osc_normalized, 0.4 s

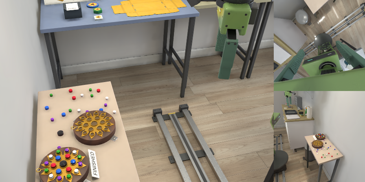R 392 -44 487, -1 0 -100, -12 -99 0, 104. Camera 567 517 839, 2 -78 -63, -100 -3 0

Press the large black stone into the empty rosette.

[0.008, -0.025, 0.000, 0.000, 0.000, -0.017, -1.00]
